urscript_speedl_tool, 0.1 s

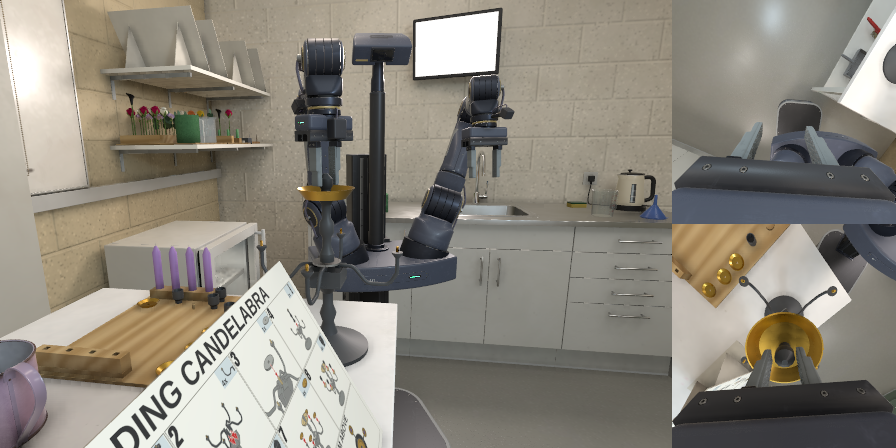R -21 70 775, 0 100 0, 73 0 69, 34. L 402 86 1075, 2 99 -11, -98 0 -21, 60. Base. Camera 1330, 0 20 98, 100 1 0

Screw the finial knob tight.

speedl(in_tool([0.000, 0.000, 0.000, 0.00, 0.00, 0.00]), a=5) # right
rq_move(164) # right
speedl(in_tool([0.000, 0.004, -0.001, 0.00, 0.00, 0.00]), a=5) # left
rq_move(116) # left
set_base([0.000, 0.000, 0.00])
